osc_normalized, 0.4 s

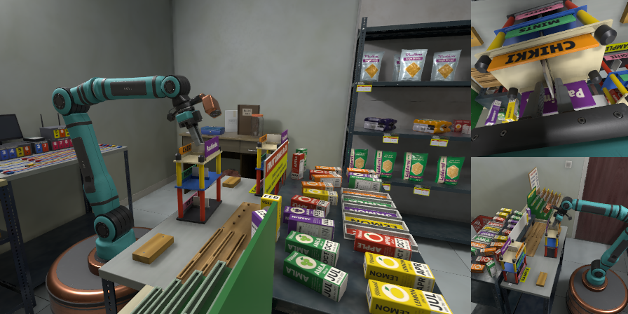R 434 273 279, 30 25 -92, -64 77 0, 19. Base. Camera 1304 -169 458, -79 56 -24, 57 82 1

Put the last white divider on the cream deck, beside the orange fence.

[-0.241, -0.164, 0.299, -0.002, 0.003, 0.000, -0.11, 0.000, 0.000, 0.000]
